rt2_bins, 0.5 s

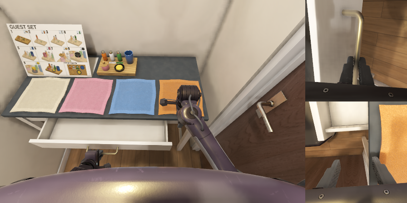R 419 -129 866, -1 0 -100, 100 0 -1, 59. L 286 273 725, 58 -1 -81, -81 1 -58, 10. Base. Head 0 57. Camera 126 1 1488, 54 0 -84, 0 -100 0

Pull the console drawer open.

0 128 128 128 128 128 128 119 92 129 128 128 128 128 255 128 128 128 128 128
